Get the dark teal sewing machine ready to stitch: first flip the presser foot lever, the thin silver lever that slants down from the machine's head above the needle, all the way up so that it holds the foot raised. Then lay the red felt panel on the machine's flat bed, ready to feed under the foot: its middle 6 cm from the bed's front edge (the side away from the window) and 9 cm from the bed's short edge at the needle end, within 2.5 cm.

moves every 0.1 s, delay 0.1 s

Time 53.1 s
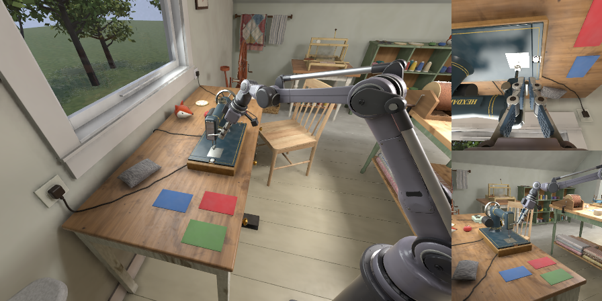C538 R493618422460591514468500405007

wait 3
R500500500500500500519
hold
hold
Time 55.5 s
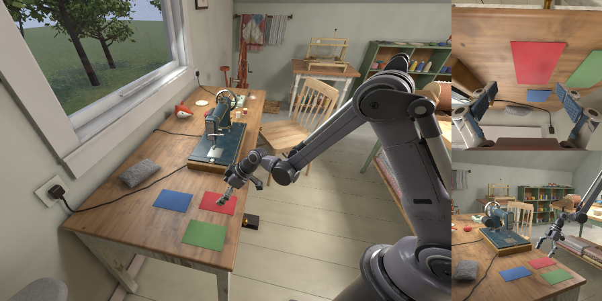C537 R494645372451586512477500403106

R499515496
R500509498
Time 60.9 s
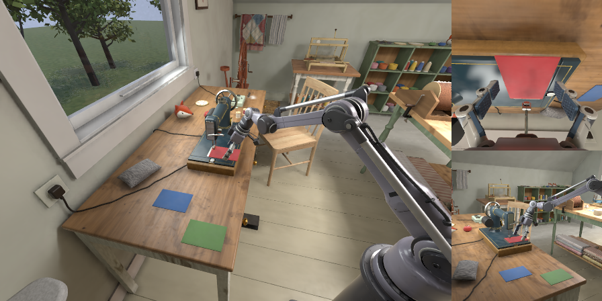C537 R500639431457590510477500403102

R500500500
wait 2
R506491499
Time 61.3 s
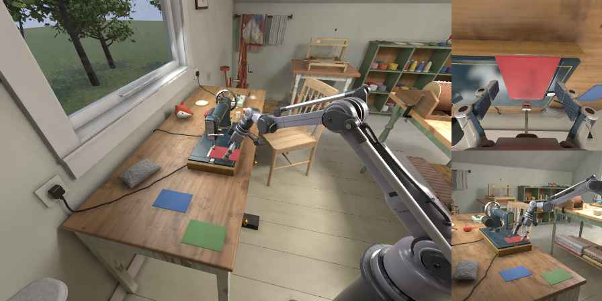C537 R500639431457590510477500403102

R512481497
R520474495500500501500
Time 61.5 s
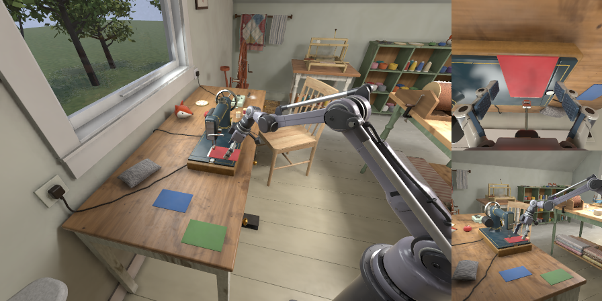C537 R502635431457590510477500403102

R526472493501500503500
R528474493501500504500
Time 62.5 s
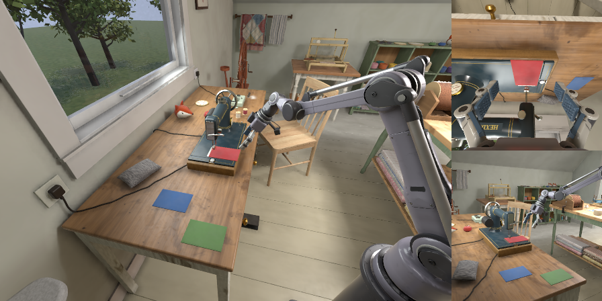C537 R518620427452587511477500403102

hold
hold
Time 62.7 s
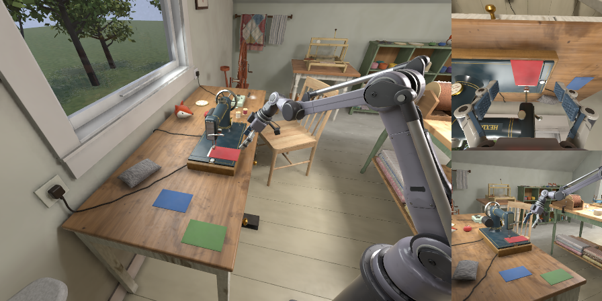C537 R518620427452587511477500403102

hold
hold
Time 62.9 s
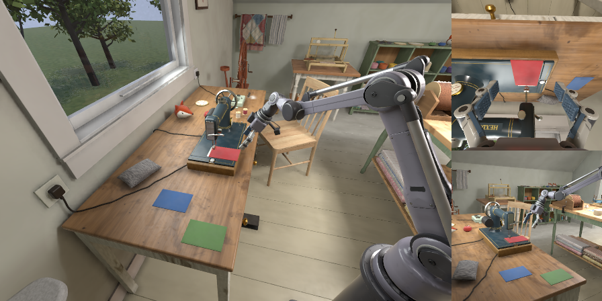C537 R518620427452587511477500403102

hold
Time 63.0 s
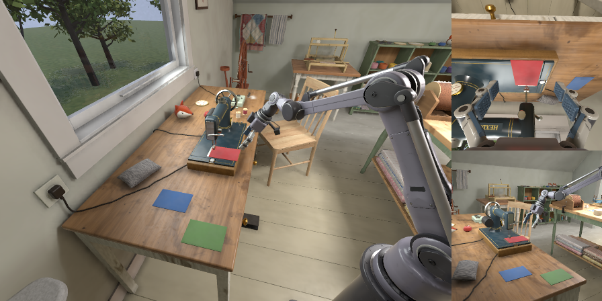C537 R518620427452587511477500403102

hold
hold
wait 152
done
